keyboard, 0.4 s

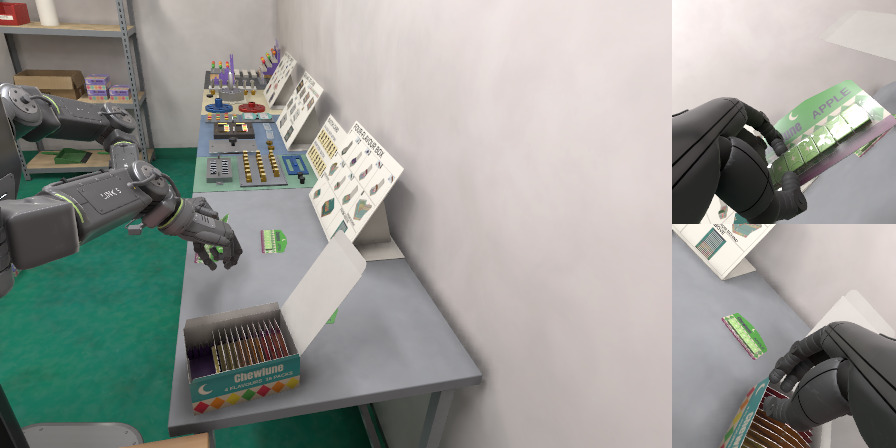R -186 456 647, 8 100 4, 93 -9 36, 11, tips 13 28 104, 20 52 105, 5 52 104, -8 34 55, -18 33 50. L -253 519 865, 70 71 1, -71 70 8, 8, tips 14 -24 91, 16 -51 91, 6 -37 53, -8 -35 47, -18 -35 43. Base. Camera 643, 3 49 87, 100 -6 0

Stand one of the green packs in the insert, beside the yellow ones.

R> a12 r50 w87 q4 z2 thumb 0 -1 1 index 0 1 1 middle 0 0 1 ring 0 1 0 L> d26 r34 s3 i1 q11 l21 x8
